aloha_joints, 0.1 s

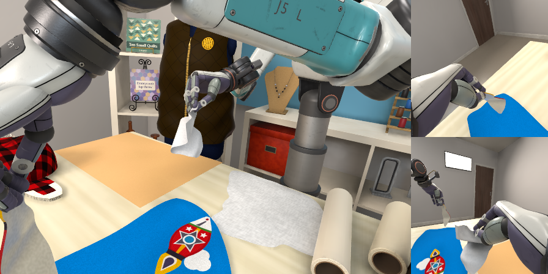R joints 26 16 -68 116 -22 -53 92, 418 174 1001, 31 69 -66, 90 1 43, 0, tips 14 46 122, 21 52 120, 3 50 124, -13 48 120, -28 50 106. L joints 41 48 -14 63 50 -63 21, 626 512 1001, 11 -27 -96, -89 -45 2, 0, tips 15 -46 122, 22 -55 121, 5 -42 120, -12 -48 120, -27 -50 106. Torso joints 502. Camera 481 741 1122, -15 -93 -32, -99 14 6
[0.719, 0.837, -0.239, 1.106, 0.877, -1.105, 0.367, 0.00, 0.015, -0.046, 0.122, 0.022, -0.055, 0.121, 0.005, -0.042, 0.120, -0.012, -0.048, 0.120, -0.027, -0.050, 0.106, 0.457, 0.287, -1.187, 2.028, -0.393, -0.920, 1.605, 0.00, 0.014, 0.046, 0.122, 0.021, 0.052, 0.120, 0.003, 0.050, 0.124, -0.013, 0.048, 0.120, -0.028, 0.050, 0.106, 0.502]

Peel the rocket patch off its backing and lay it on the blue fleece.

[0.645, 0.847, -0.239, 1.163, 0.815, -0.977, 0.350, 0.00, 0.023, -0.086, 0.091, 0.019, -0.029, 0.109, 0.005, -0.036, 0.115, -0.012, -0.048, 0.119, -0.027, -0.050, 0.106, 0.457, 0.287, -1.187, 2.028, -0.394, -0.920, 1.605, 0.00, 0.023, 0.086, 0.091, 0.019, 0.029, 0.109, 0.006, 0.034, 0.115, -0.013, 0.048, 0.120, -0.028, 0.051, 0.106, 0.502]
